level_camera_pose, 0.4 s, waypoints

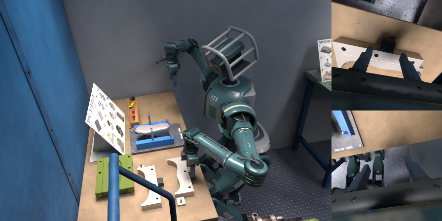R -17 771 1478, -1 100 0, -19 0 98, 78. L 39 953 914, -5 100 -1, 16 0 -99, 61. Base. Camera 1818, -5 55 83, 100 8 0
R496693620499600500481500598078 L510738478495600499516500401061 B500500500

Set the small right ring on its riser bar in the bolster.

L511744479495600499516500401058
